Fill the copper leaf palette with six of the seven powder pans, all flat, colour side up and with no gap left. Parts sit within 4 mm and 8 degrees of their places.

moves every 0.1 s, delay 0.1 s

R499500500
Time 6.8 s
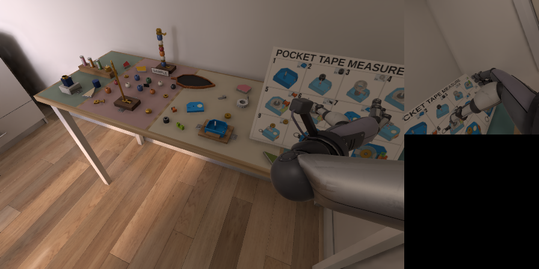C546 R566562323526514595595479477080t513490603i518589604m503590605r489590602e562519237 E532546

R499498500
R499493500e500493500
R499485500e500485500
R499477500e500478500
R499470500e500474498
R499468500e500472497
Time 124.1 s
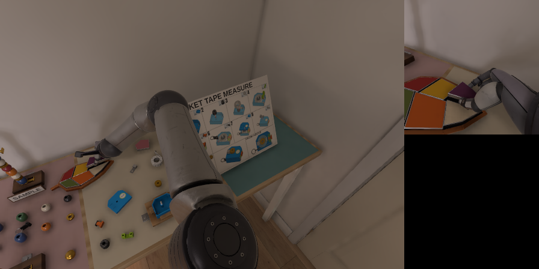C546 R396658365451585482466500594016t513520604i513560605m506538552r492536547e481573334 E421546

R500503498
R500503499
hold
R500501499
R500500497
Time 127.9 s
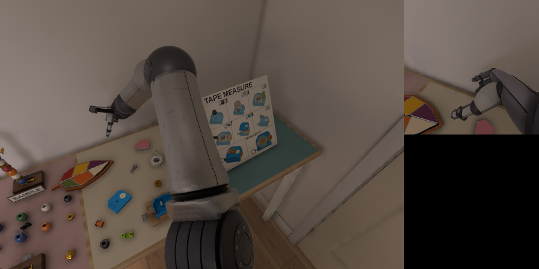C546 R413627384451585481465501594052t513495604i512583605m505537562r492534555e487546328 E421546

R505494505
hold
hold
hold
hold
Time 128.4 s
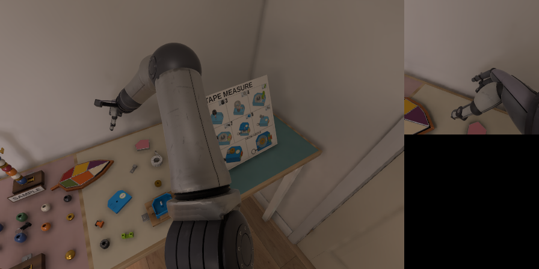C546 R415625386451585482465500594052t513495604i512583605m505537562r492534555e487546328 E421546

hold
hold
hold
hold
hold
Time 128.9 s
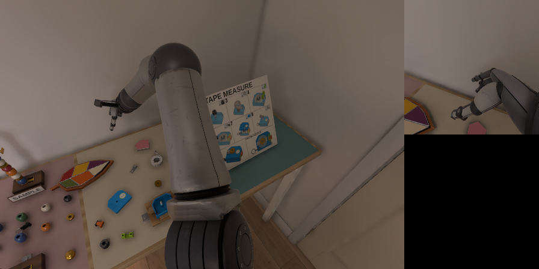C546 R415625386451585482465500594052t513495604i512583605m505537562r492534555e487546328 E421546

done
